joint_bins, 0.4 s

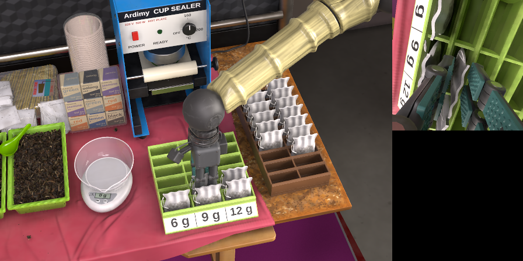R joints 118 41 58 111 105 72 20, 688 -165 78, 1 -1 -100, 66 -75 1, 20. Torso joints 421. Base. Camera 235 640 1274, 34 -58 -74, -87 -48 -2

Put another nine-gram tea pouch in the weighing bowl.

130 130 132 128 130 134 127 46 129 128 128 128
